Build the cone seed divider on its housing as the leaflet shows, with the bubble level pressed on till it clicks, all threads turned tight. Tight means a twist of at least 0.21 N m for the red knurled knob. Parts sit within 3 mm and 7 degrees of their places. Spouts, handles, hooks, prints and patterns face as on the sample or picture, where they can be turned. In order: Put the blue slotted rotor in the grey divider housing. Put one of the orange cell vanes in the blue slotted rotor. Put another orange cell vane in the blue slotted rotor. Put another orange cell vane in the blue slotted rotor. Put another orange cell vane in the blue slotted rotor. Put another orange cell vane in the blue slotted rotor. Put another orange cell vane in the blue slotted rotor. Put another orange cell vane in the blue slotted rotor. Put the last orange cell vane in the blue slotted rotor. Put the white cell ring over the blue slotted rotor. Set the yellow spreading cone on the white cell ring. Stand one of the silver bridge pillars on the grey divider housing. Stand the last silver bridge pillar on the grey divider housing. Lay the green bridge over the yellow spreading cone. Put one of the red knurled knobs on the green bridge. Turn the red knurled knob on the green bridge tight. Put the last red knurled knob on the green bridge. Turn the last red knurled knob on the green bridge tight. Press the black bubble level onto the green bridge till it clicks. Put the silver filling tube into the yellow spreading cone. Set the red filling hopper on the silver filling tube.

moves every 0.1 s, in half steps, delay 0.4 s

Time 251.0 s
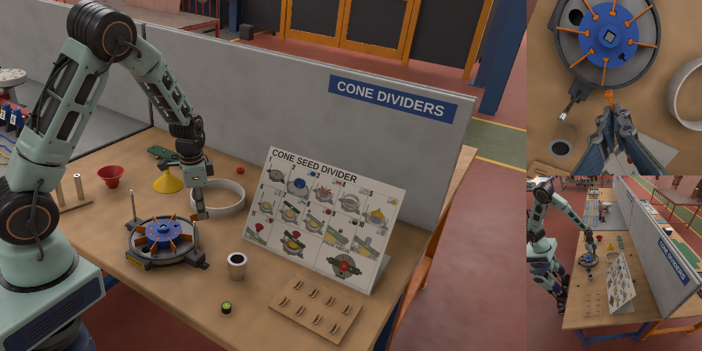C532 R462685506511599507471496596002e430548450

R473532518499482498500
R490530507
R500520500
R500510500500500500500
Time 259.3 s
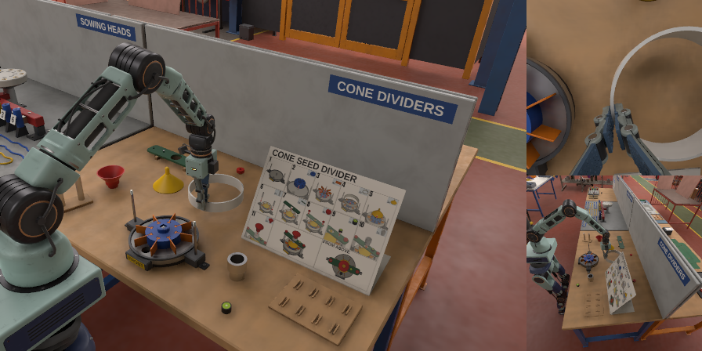C532 R459701540500600500540500592005e435573479

R438472446499538503500e452454465
R439470447500536500500
R436470446498538501500
R438472446498538501500
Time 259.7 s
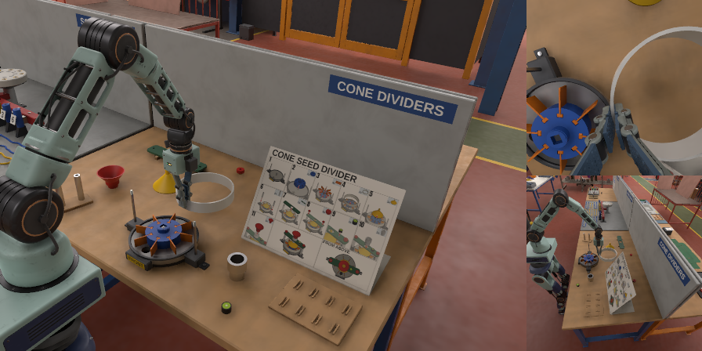C532 R445693527500600500566500575005e421556470

R438474446498536501500
R439478447498536501500
R437488448498536501500
R448518456500532500500
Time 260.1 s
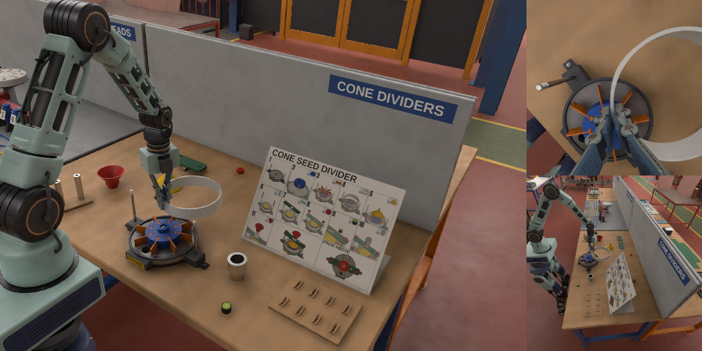C532 R431686515500600500585500552005e411547461

R458546465500526500500
R477550480498514501500
R493536495
R500520500
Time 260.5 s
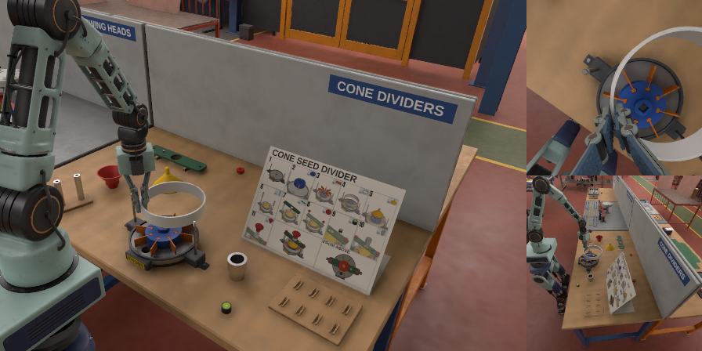C532 R418683503500600500596500528005e403542454

R500510500
hold
R500500500
hold
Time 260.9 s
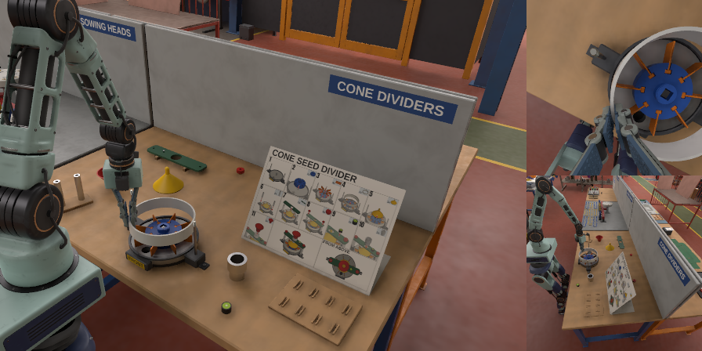C532 R413692500499600499598501519005e403545460

hold
hold
R500506500502500495500
R499512498
R499514498502500495500
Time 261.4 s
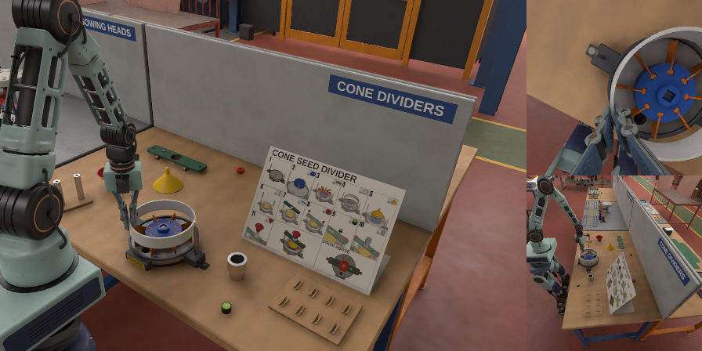C532 R413693500499600499598501519005e403546461

R501514497
R499516498
R500518500
R500522500
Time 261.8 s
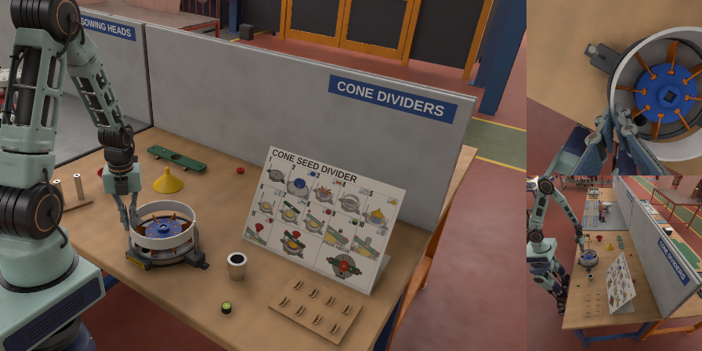C532 R413695500501600500598499519005e402546462

R500526500
R500522500
R500514500
R500508500
